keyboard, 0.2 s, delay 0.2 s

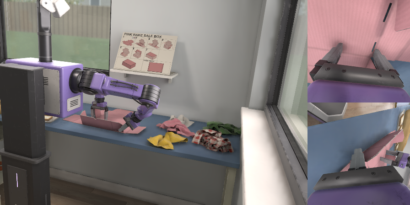R -160 596 1562, -66 70 25, -66 -71 24, 0. L -343 614 1802, 0 100 1, -94 0 35, 94. Base. Camera 629, 2 25 97, 100 -7 0

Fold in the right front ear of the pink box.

R> a14 r4 w23
